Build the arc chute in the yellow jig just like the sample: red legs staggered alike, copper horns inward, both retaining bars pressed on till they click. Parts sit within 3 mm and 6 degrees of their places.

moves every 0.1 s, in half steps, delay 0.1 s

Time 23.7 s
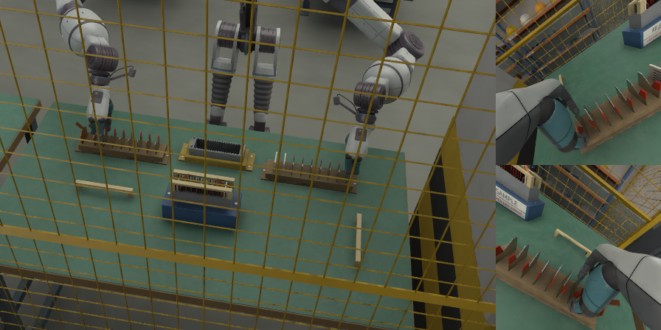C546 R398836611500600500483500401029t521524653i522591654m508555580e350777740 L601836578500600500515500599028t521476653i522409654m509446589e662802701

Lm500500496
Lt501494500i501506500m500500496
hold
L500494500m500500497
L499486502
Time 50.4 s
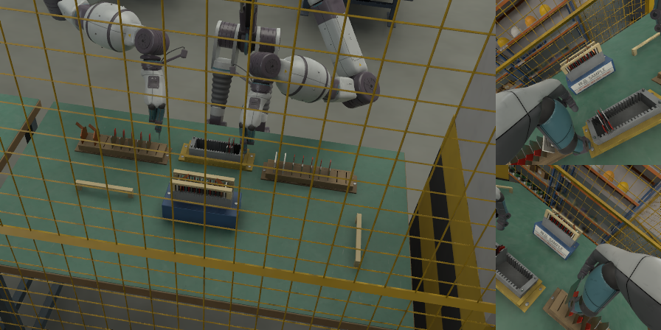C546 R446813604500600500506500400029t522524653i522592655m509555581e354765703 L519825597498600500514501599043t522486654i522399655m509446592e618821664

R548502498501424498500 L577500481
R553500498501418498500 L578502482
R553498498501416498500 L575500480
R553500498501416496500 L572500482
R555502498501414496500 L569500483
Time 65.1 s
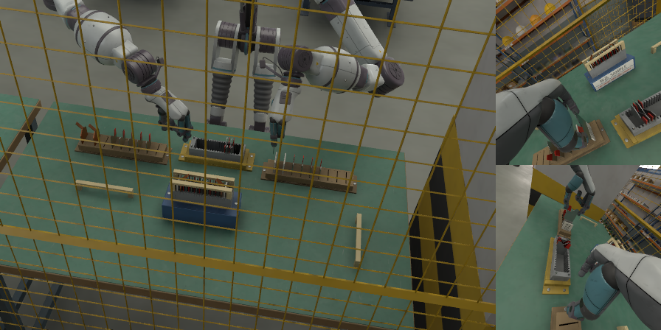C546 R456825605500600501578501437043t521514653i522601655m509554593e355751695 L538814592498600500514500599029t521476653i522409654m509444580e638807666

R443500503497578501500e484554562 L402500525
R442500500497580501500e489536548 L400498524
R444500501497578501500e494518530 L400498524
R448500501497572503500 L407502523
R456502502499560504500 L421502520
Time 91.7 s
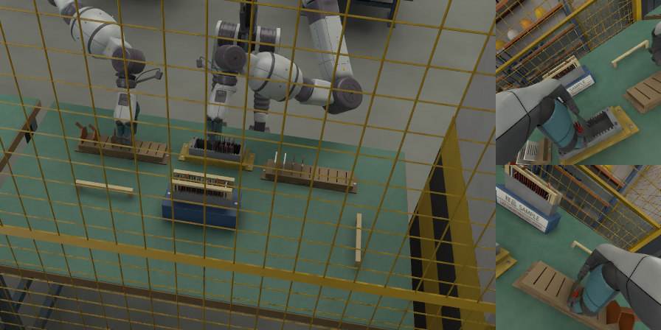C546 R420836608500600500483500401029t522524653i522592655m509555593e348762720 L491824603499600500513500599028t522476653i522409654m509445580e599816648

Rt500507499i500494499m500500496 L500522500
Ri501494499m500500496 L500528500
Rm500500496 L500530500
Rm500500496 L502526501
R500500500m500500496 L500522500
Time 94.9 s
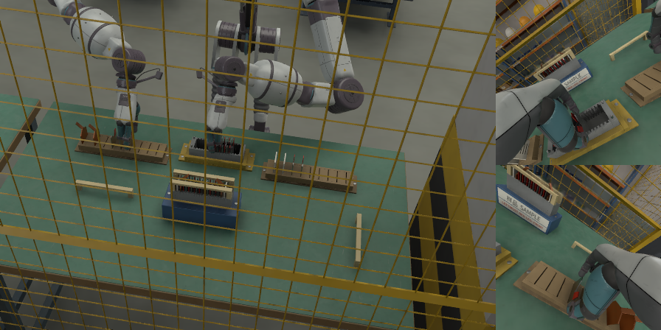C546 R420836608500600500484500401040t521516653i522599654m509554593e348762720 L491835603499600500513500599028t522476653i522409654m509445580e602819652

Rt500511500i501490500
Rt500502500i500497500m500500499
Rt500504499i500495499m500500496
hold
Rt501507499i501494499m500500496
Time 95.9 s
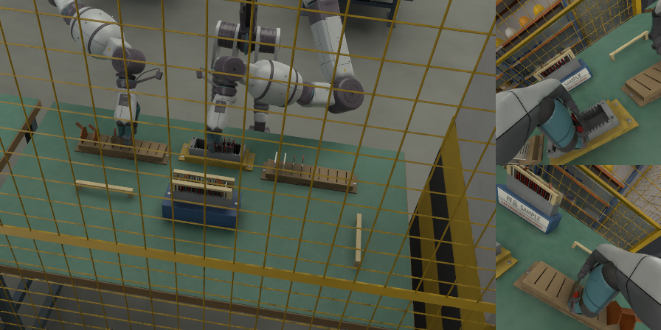C546 R420836608500600500484500401029t522524653i522591654m509554584e348762720 L491835603499600500513500599028t522476653i522409654m509445580e602819652

R500496500m500500497 Lt500497500i500503500
R501488498 Lt500499500i500501500
R501472498m500501498 L500494500t500501500i500499500
R500458500 L500482500
R500448500 L502468501t500501500i500499500
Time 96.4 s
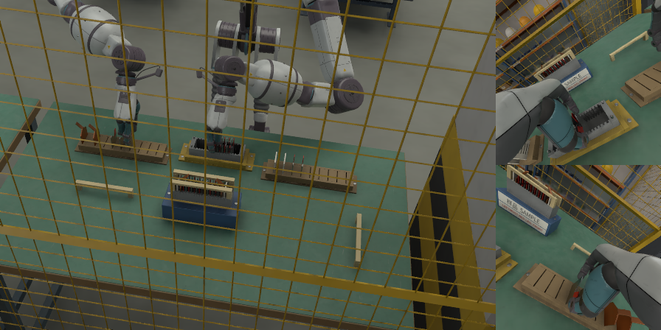C546 R420832608500600500484500401029t522524653i522591654m509555581e348762720 L491834603499600500513500599030t522477653i522407654m509445580e601819652

R500442500 L502458501t500501500i500499500
R502442501 L507462499t500505500i500495500m500500501
R503444499502498501500 L515476495t500508500i500492500m500501506
R509454499502490501500 L527490492m500500507
R518466499500476500500 L537498489m500500508
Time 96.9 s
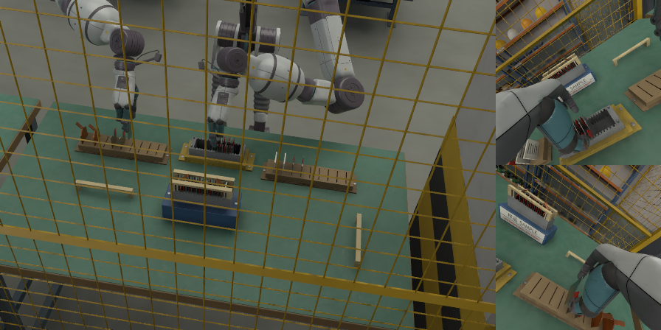C546 R420817608500600500486500401029t522524653i522591654m509555580e347757721 L493826602499600500514500599038t521483653i522401654m509446583e601816650

R529482499500462500500e497484501 L546500488m500500507e548486509
R538492498500448500500 L555500487m499500506
R548498498500434500500 L562498484500502500500
R557502497501424498500 L568502482
R562500495501418498500 L568500480m500500501
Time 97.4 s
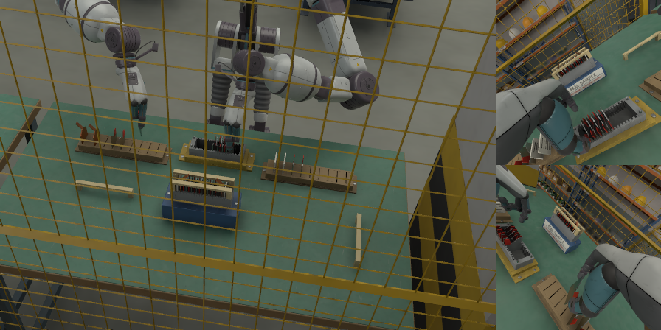C546 R430813608499600500532500405029t522524653i522591654m509555580e347755720 L507825599499600500514501599042t522486653i522399654m508445592e614813653

R563500493501416498500 L568500482
R562502495501416498500 L568500482e560474522
R564502496501414496500 L568500482501500498500e562472523
R569502495503410497500 L568502482e559472526
R575502496503402499500 L570500481
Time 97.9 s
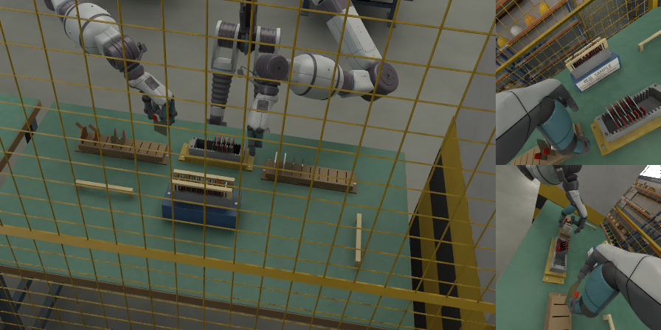C546 R447813607500600499590500456029t522524653i522591654m509555580e351758706 L525825594500600500515500599042t522486653i522399654m508446593e631807659

R581502496503396499500e572528376 L577502479
R584500495504392500500e588522367 L580500478
R582500494504394501500e601518366 L579500480
R579502495504398501500e607512373 L575500480
R575502496503402503500e609504384 L569502485
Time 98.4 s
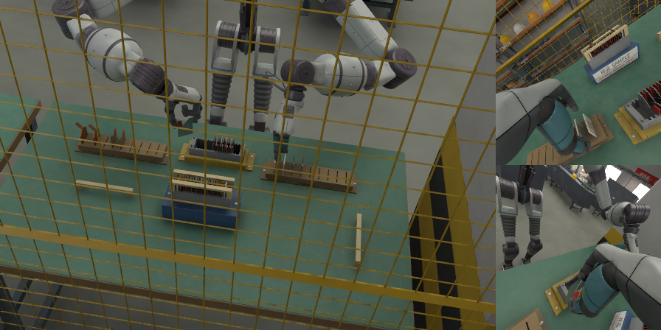C546 R468813605501600500588499548029t522524653i522591654m509555580e371765675 L546825588500600500515500599042t522486653i522399654m508446593e647798668

R569500495501412503500e607498401 L562498484
R562498497501420503500e600492417 L556496484
R552500499503432503500e583474432 L546502488
R543502500501444503500e566450443 L536502491
R530504499501460503500e545450458 L526506493
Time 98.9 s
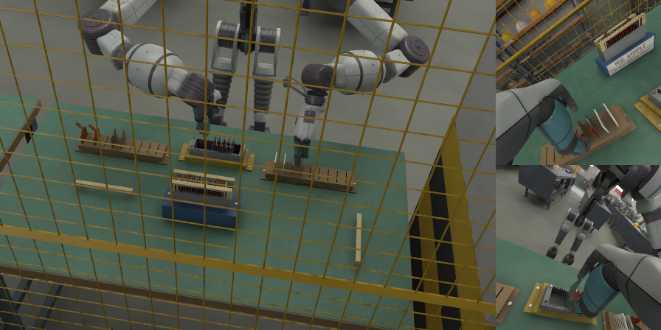C546 R485813605501600502532498595029t522524653i522591654m509555580e396763651 L561825584500600500515500599042t522486653i522399654m508446593e658790676

R518510499501476503500e530468473 L517518496
R507522499499488502500e515492489 L507532499
R501530498e507506499 L501536498
R499534502500500500500e504514501 L499538502
R499528502 L499530502
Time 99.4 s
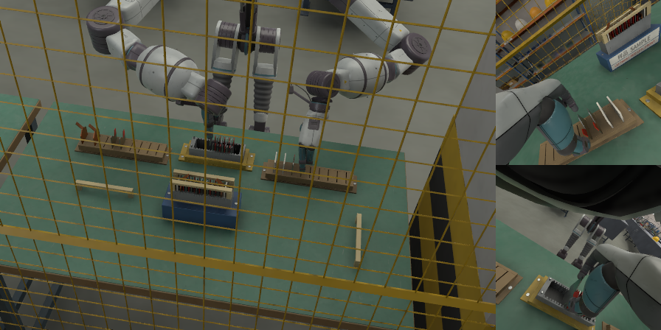C546 R488819604499600502516498599029t522524653i522591654m509555580e403757645 L564832584500600500515500599042t522486653i522399654m508446593e660790679

R500514500 L500516500
R502506501 L500508500
hold
hold
R500504500 Lt500499500i500501500
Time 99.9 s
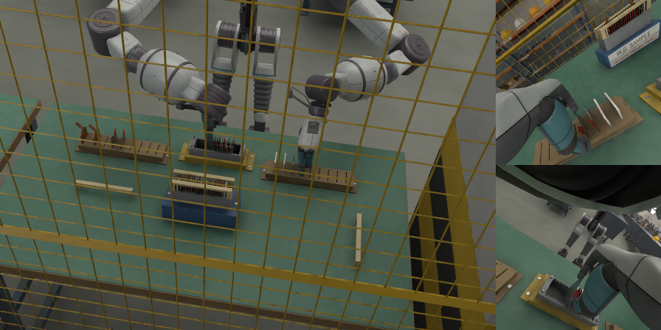C546 R488822605499600502517498599029t522524653i522591654m509555580e404759645 L564836584500600500515500599042t522486653i522399654m508446593e660791680

R500506500 Lt500495500i500504500
R500508500 Lt500492500i500508500
R500510500 Lt500489500i500510500
R500512500 Lt500499500i500503500
R500512500 Lt500497500i500503500m500500498
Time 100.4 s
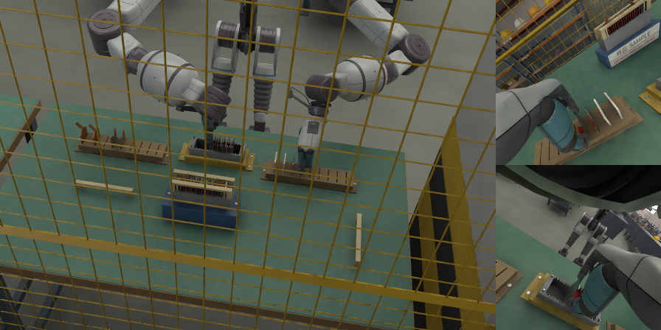C546 R488824605499600502517498599029t522524653i522591654m509555580e404760645 L564836584500600500515500599030t522477653i522407655m508446593e660791680

R500516500 Lt500495499i500505499m500501496
R500524500
R500528500 Lt500494499i500506499m500500496
R500528500 Lm500500496
R500526500e503506499 Lm500500496
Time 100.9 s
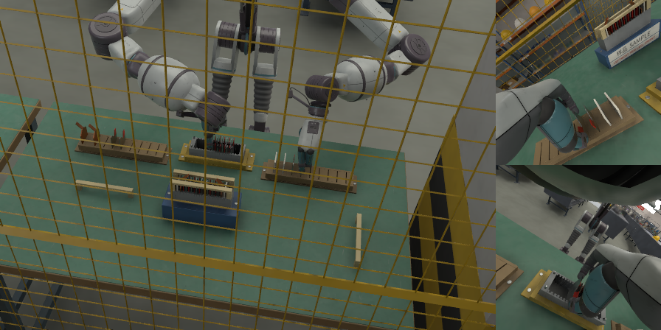C546 R488830605500600502517498599029t522524653i522591654m509555580e405763645 L564836584500600500515500599028t521476653i522409654m508446588e660791680

R499524502 Lm500500496
R499516502 Lt501495500m500500496
R500510500
Lm500499497
hold
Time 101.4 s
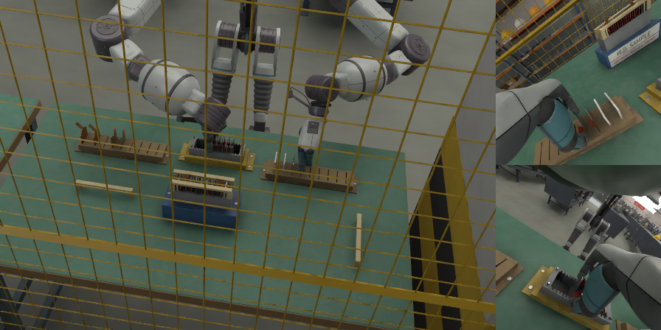C546 R488834605499600502517498599029t522524653i522591654m509555580e405765645 L564835584500600500515500599028t522476653i522409654m508446582e660792680

hold
R500502500t500503500i500497500 L500492500
R500500500t500500499i500499500 L500480500
R500488500t500499500i500501500 L500464500
R500474500t500499500 L500454500
R498462499500502500500t500499500i500501500 L500444500
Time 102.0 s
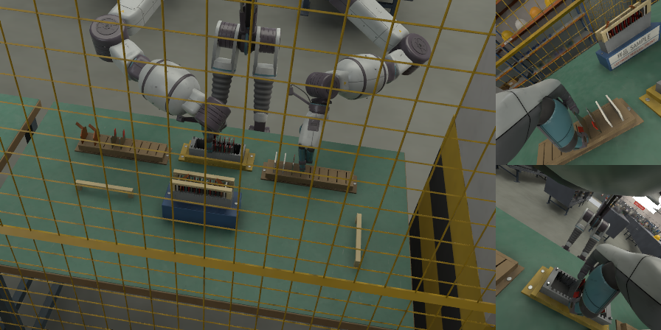C546 R488834605499600502517498599031t521523653i522592654m509555580e405765645 L564832584500600500515500599028t522476653i522409654m508445581e660790679

R496458500500506500500t500499500i500501500 L499442502
R487470501500516500500t500495500i500505500m500500501e474484511 L497444501
R473486502500530500500t500493500i500508500m500499506e459490522 L491450501501502498500
R458496503500546500500m500500507e439500540 L479464504
R449498503501558498500m500500508e424506556 L465476507500500500500
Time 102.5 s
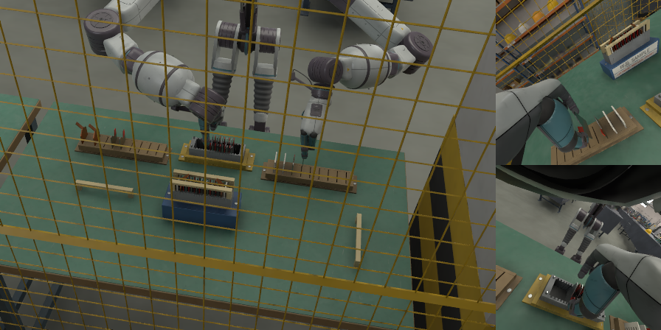C546 R485825605499600501529499596037t521518653i522597654m509555582e399761648 L564817584500600500515500599028t522476653i522409654m508445581e660786676

R438500503501572498500m500500507e409504571 L452488513
R429500504499582497500e398502588 L439496517
R422500505499590497500m500500503e390498607 L425500520
R415500507499598497500e391492620 L417500523
R412500505498604499500e395484632 L411498522
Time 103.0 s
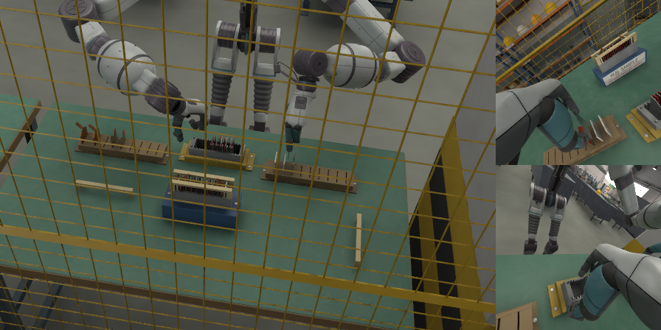C546 R469825606500600502583499556042t521515653i522600654m509554592e375761668 L550814587500600500515500599028t522476653i522409654m508445581e651792668

R409498506496606499500e404476636 L406500525
R413500508496602499500e419472631 L406500525t500494499m500499499e421532449
R416500505497598497500e436472621 L410500524e422528453
R425498504497590497500e451472605 L416498520500498500500e424524459
R433500505498580499500e465476587 L425502520e428522465
